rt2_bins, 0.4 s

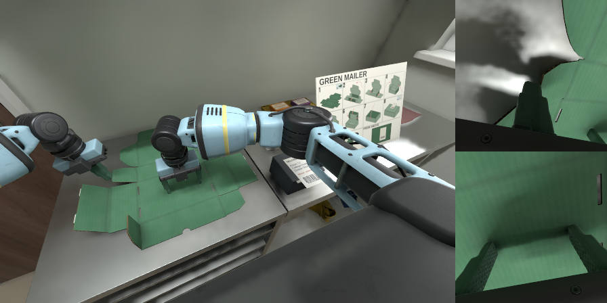R 500 -23 915, 0 0 -100, 0 -100 0, 90. L 605 197 943, 0 -22 -97, 2 -97 22, 0. Base. Head -22 45. Camera 144 -29 1393, 66 -27 -71, -38 -93 0

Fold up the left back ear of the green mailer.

0 128 128 128 128 128 128 46 129 99 143 138 128 128 255 128 128 128 128 128
